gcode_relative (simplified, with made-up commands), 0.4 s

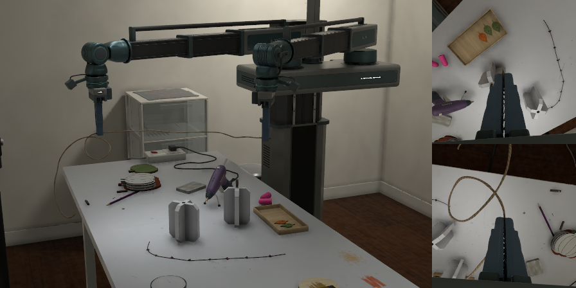R 298 -931 1039, 0 0 -100, -100 -5 0, 1. L 559 -491 1040, 0 0 -100, 83 -55 0, 1. Camera 2071 -1219 1446, -91 34 -25, 35 93 -1

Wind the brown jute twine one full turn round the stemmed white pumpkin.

T1 G91 G1 X0.5 Y0.0 Z-40.7 A0.0 B0.0 C0.0 S0.0
T2 G91 G1 X0.1 Y0.0 Z-40.9 A0.0 B0.0 C0.0 S0.0
